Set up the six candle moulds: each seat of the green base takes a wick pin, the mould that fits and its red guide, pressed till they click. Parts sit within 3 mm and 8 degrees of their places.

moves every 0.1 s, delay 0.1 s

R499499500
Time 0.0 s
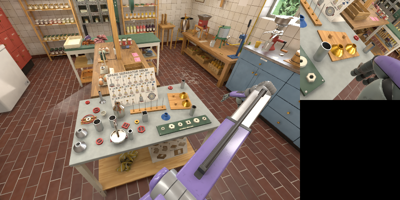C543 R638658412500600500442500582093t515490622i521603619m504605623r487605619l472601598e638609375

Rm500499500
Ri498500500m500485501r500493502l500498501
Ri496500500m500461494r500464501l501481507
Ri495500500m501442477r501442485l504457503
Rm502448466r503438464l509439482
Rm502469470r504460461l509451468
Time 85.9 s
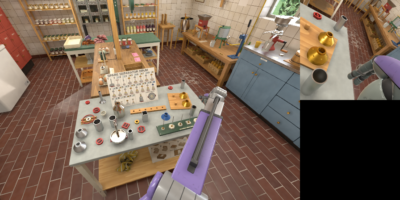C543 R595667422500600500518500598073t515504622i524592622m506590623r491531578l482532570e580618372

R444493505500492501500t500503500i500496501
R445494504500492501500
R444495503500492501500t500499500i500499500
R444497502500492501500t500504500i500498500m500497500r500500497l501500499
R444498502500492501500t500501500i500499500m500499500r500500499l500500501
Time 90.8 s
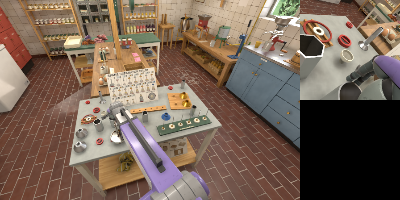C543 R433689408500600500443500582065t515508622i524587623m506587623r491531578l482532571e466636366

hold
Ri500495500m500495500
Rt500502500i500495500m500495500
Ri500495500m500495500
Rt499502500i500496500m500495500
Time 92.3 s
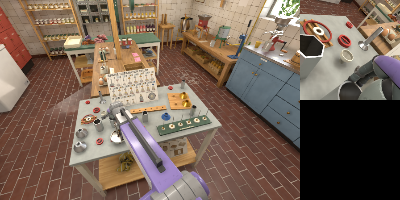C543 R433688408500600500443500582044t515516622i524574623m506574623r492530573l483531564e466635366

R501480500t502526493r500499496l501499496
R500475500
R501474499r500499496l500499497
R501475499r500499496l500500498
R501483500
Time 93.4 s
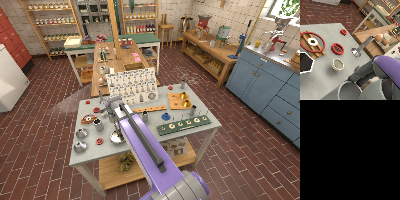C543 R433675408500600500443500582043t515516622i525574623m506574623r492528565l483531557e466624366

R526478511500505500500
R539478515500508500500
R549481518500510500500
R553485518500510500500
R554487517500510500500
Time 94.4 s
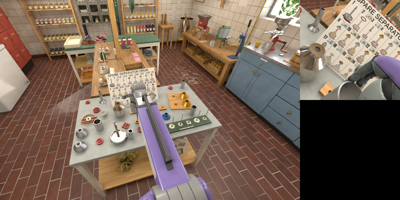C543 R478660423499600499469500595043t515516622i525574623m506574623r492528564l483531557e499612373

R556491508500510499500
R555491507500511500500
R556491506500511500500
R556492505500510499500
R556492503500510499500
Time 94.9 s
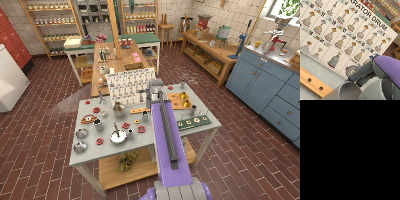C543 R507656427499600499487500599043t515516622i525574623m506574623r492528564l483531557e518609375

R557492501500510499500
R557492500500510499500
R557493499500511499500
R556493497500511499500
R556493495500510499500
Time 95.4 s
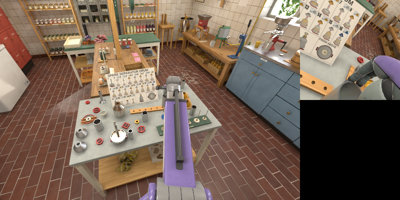C543 R536653427499600499506501600043t515516622i525574623m506574623r492528564l483531557e538606375

R556494494500510499500
R556495493500511499500
R555496492500511500500
R555496490500510500500
R556497488500510499500t503526493i497486497
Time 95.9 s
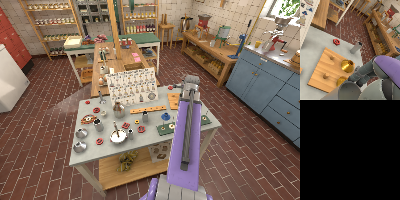C543 R565650424498600500524501597043t515516622i525574623m506574623r492528564l483531557e557604372

R555498487500511499500
R551504486500511499500
R548512486500510499500
R536525489500507499500
R517541494
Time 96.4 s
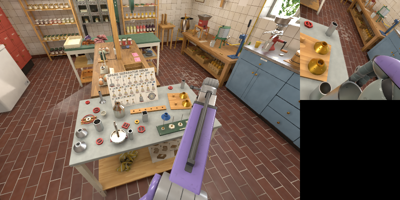C543 R592653417499600500541501591044t516516622i523574623m506574623r492528564l483531557e574608368

R503547498
R498542500
R498528500
R499512499
hold
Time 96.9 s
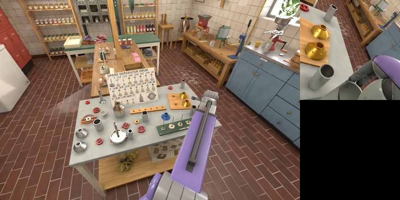C543 R594672417499600500542500591044t516516622i523574623m506574623r492528564l483531557e574622368

hold
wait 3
R498499500
hold
Rt501526493i499486498m500487497
R499500499
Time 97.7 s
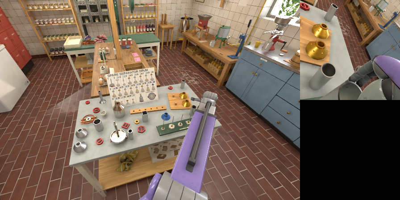C543 R593673417499600500542500591044t516516622i523574623m506574623r492528564l483531557e574622368

hold
hold
R499512500499500499500
R499524500
R499526500500500498500
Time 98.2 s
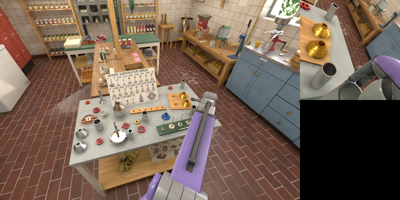C543 R593676416500600499542501591043t515516622i524574623m506575623r492528564l483531557e573626368

R500522499
R500517499
R500513500
R499507500
hold
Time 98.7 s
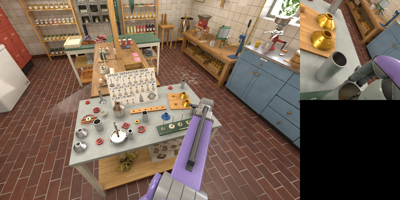C543 R593686416502600499542500591043t515516622i524574623m506575623r492528564l483531557e573633368

hold
R500501499t502519496i498489498m500490497
Rt501507499i499496500m500496499r500500499
Rt500499500i500501500m500501500r500500499
Rr499500500
Rt500499500i500501500m500501500r499500500
Rt500499500r500500499
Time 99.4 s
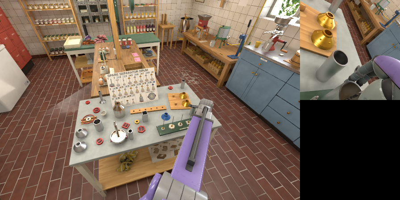C543 R593686416502600499542500591048t515514622i524576623m506577623r492528565l483531557e573634368

Rt500497500i500503500m500503500r501500500
Rt500494500i500508500m500508500r500500503l500500503
Rt500496500l500500505
Rt500499500i500504500m500504500r499502507l499501510
R499497500t500502500r499501506l499501506
R499484499500500501500
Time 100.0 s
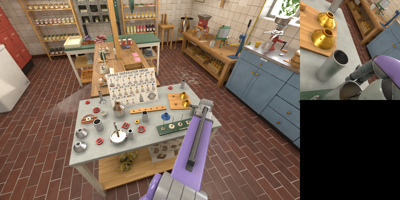C543 R593686416502600499542500591059t515510622i524584623m506584623r492529571l482531563e573633368

R499472497501500502500r500501503l500501502
R499478497r500501503l500501503
R499490499r500501503
Rr500501503l501500504
hold
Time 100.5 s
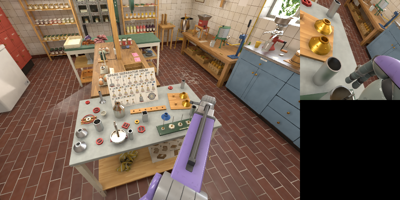C543 R593678416500600500542500591058t515511622i524583623m506584623r491530576l482532568e573627367

R500500500t500502500m500498500l500500503
Rt500505500i499497500m500494500
Rt500508500i499493500m500491500
Rt500511500i500490500m500489500
Ri500491500m500494500
Ri500493500m500495500
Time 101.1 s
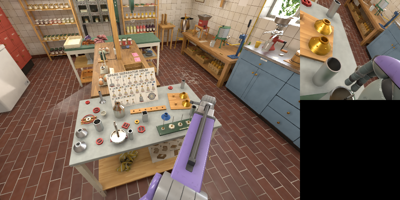C543 R593679416500600500542500591039t515520622i524576623m506574623r492531578l481532571e573627367

Rt500494500m500497499l501500500
Rt501504498i500493499m500493498r500500497l501500498
R500501499t500501500i500501500m500501500r499500500l501500500
R500507499t500502500
R499513500r500500501
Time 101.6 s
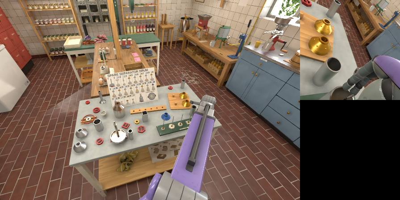C543 R593679416500600500542500591031t515524622i524569623m506569623r491531577l482532570e573628367

R499512500i500502500
R498509499m500502501
R499500499m500504502
R499491500m500504502
R500490500i500501500m500504502
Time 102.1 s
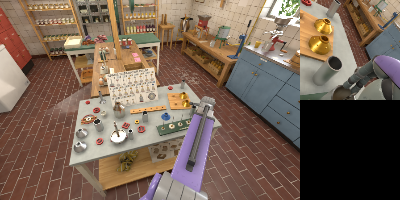C543 R593680416500600501542499591034t515523622i524572623m506571622r491531578l482532570e573628367

Rm500501500
R500498500m500499500
hold
hold
R497486500t500497500i500503500m500503500
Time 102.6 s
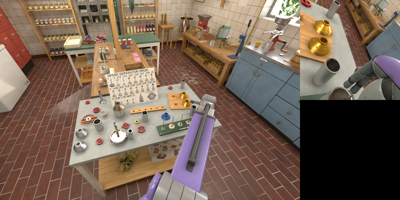C543 R593677416500600500542500591035t515522622i524573623m506572623r491531578l482532570e573626367

R492472502500499500500t500493500i500507500m500507500
R476469507500496500500t500490500i500509500m500510500
R461475513500494500500t500489500i500510500m500511500
R450482515500492500500i500507500
R446489515500492500500
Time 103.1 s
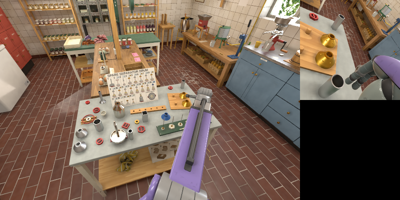C543 R579665420500600500535500594059t515511622i524584623m506585623r491531578l482532570e563616370

R445493514500492500500
R445496512500492501500
R444497511500491501500
R443499509500491501500
R443500508500492501500
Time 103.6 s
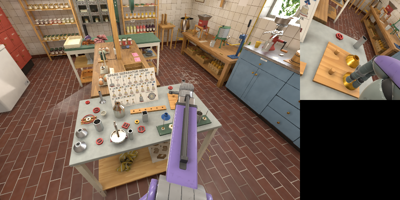C543 R550663426501600500521500598062t515509622i524586623m506586623r491531578l482532570e543615374

R444500506500492501500
R443500504500492500500
R443501503501492501500
R444502502501492501500
R444502500500492501500
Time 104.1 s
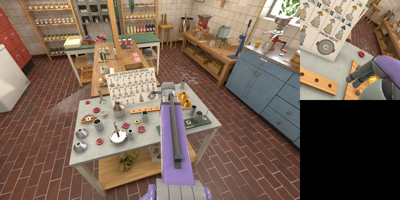C543 R521664429501600500507500600062t515509622i524586623m506586623r491531578l482532570e523615375

R444502499500492501500
R444503497500492501500
R443503496500491501500
R444503494500491501500
R445504493500492501500
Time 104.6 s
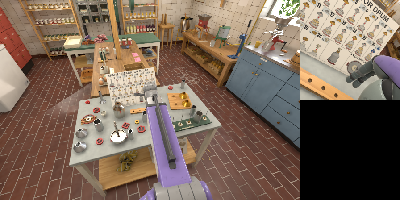C543 R492665427501600500492500600062t515509622i524586623m506586623r491531578l482532570e503616375

R444504491500492501500
R444503490500492501500
R446503489500492501500
R446504487500492501500
R446504486500492501500
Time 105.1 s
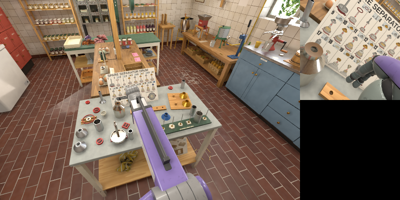C543 R463667422501600500478500598062t515509622i524586623m506586623r491531578l482532570e482618372

R446504484500492501500
R447504483500492500500
R448505482500492500500
R448505481500492501500
R449506479499492501500
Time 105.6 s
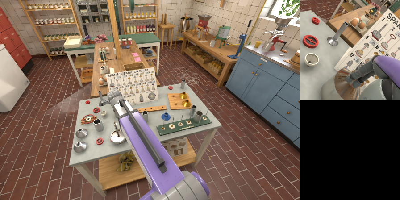C543 R435670413501600501465500594062t515509622i524586623m506586623r491531578l482532570e462620367

R449506477499492501500
R451507476500492501500
R453509476500493501500
R462512480500494501500
R473513485500495501500
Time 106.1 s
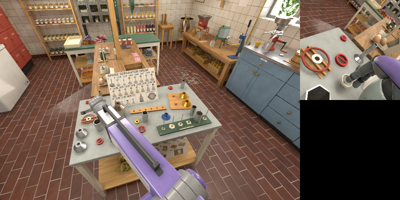C543 R410675401501600500453500588062t515509622i524586623m506586623r491531578l482532570e444624360

R487509492
R497503497
hold
hold
hold
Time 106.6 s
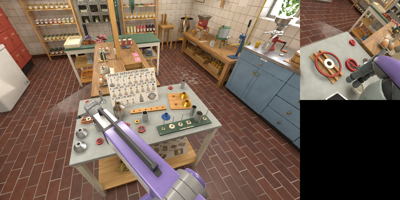C543 R407677399500600500451500587062t515509622i524586623m506586623r491531578l482532570e441626358

hold
hold
R503499500
hold
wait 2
R502512499
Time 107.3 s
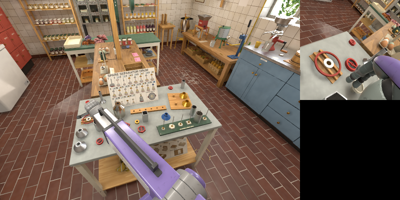C543 R407677399500600500451500587062t515509622i524586623m506586623r491531578l482532570e442626358

R503525499
R503528499
R502523499
R501513500
R501504500
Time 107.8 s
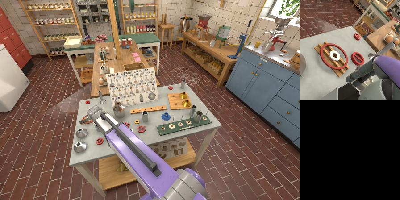C543 R408689399500600500451500587062t515509622i524586623m506586623r491531578l482532570e442636358

hold
Rt500502500m500498500
Rt500505500i500497500m500495500
hold
Ri500497500m500495500
Rt500502500i500497500m500494500
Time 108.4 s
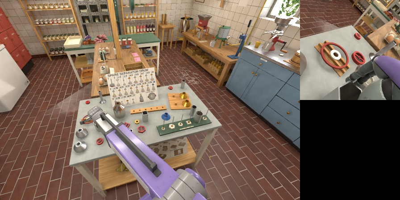C543 R408689399500600500451500587054t515514622i524583623m506581623r491531578l482532570e442636358

Ri500497500m500494500
Rt500502500i500497500m500494500
Rt500503500i500498500m500494500
Rt500499500i500497500m500497500
Rm500499499
Ri500497500
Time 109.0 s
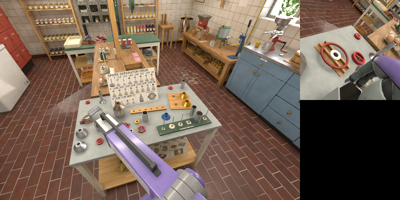C543 R408689399500600500451500587048t515513622i524578623m506575624r491531578l482532570e442636358

Ri500495500
Ri500494500
Ri500493500
Rt500506500i500496500m500498500
Rt501516498i499493499m500494499r500499497l501500498
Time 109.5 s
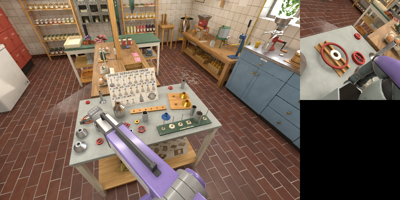C543 R408689399500600500451500587046t515513622i524573623m506574623r491531578l482532570e442636358

Rt502525494i499489497m500489497r500499496l501499496
Rt502526493i499486497m500488496r500499496l502499496
R501498500t502527493i498484497m500487496r500499496l502499496
R501493500r500499496l502500496
R501487500m499487496r500499496l501499496
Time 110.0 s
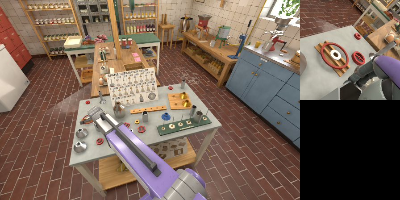C543 R408688399500600500451500587043t514515622i524573623m507573623r492530574l484531564e442635358

R501481500t503526493r500499496l501499496
R501475500i499485497r500499496l500500497
R501473499
R501474499r500499496l500500498
R501483500
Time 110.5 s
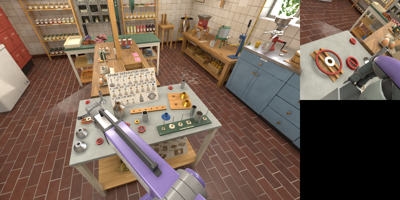C543 R408677399500600500451500587043t515515622i524573623m506573623r492528569l484530559e442626358

Rr500500496l500501498
hold
hold
R501490500r500500497
R501480500
R502470499
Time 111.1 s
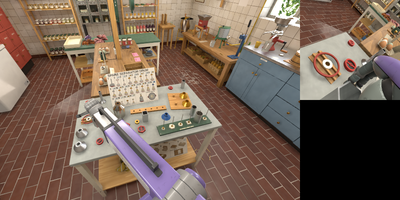C543 R408673399500600500451500587043t515515622i524573623m506573623r492528565l483531557e442622358

R502467499
R501469500
R501477500
R501487500
hold
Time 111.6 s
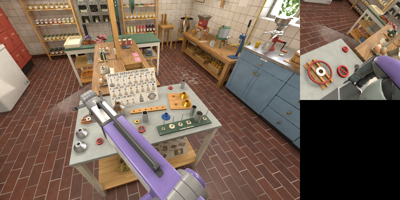C543 R408659399500600500451500587043t515515622i524573623m506573623r492528565l483531557e442611358

R501498500
hold
hold
B500498500
B498494500
B496488500
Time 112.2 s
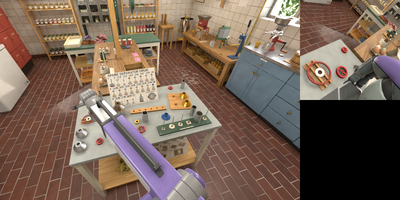C543 R409659399500600500451500587043t515515622i524573623m506573623r492528565l483531557e443611359

B495481500
B493474500
B491468500
Rt504527493i498485497 B490462500
B488456500
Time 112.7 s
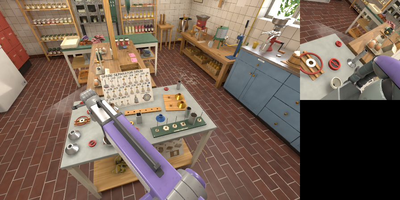C542 R407656399500600500452500588043t515515622i524573623m506573623r492528565l483531557e442608358

B486451500
B485446500
B485442500
B484440499
B483437499
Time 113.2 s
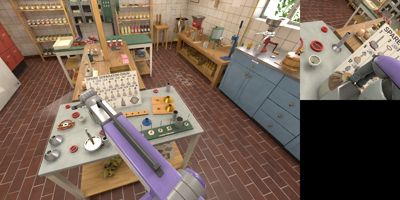C542 R412660402500600500451500587043t516515622i524573623m506573622r492528565l483531557e446612362

B482434500
B481432500
B481432500
B481431500
Rt501527493 B482432500
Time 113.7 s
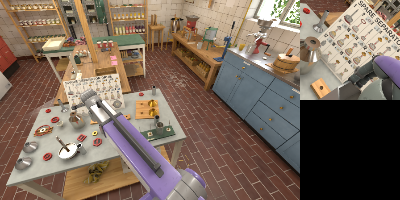C542 R416659403500600500452500588043t516515622i524573623m506573622r492528565l483531557e450611362

B482434500
B482435500
B483437499
B484440499
B485444500
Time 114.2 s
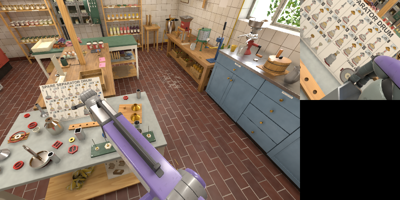C543 R412658402500600500451500587043t515515622i524572623m506573623r492528565l483531557e446610362

B486449500
B487453500
B488458500
B490464500
B492470500
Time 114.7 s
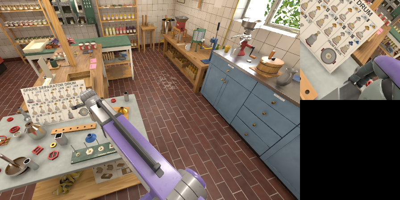C542 R410659398500600500451500587043t515515622i524572623m506573623r492528565l483531557e444611357

B493476500
B495482500
B497489500
hold
hold
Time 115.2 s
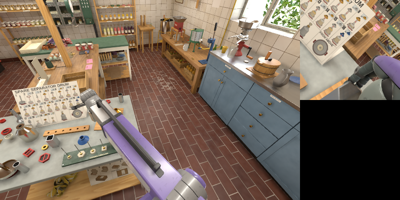C541 R405660401500600500452500588043t515515622i524572623m506573623r492528565l483531557e438613359

hold
hold
hold
R499494489500502500500
R496488476500503500500
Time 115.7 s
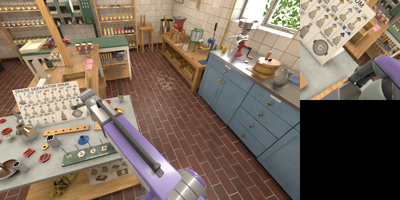C541 R405660399500600500453500588043t515515622i524572623m506573623r492528565l483531557e438612358

R493483464500505500500
R491479458500506500500
R490478454499507499500
R490479452499507499500
R489483451499507500500
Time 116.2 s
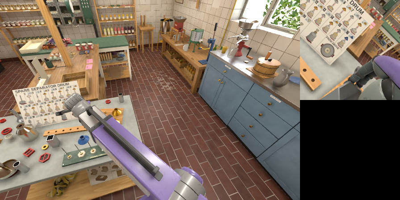C541 R400650378501600500463500593043t515515622i524572623m506573623r492528565l483531557e433604339

R489488450499507500500
R489498451499507499500
R490507454499506499500
R493514465499505500500
R496517478499503500500
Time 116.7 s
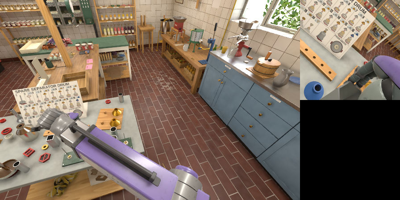C541 R394651355501600500474501597043t515515622i524572623m506573623r492528565l483531557e427605318

R499512490
R500504497
hold
hold
R495499497
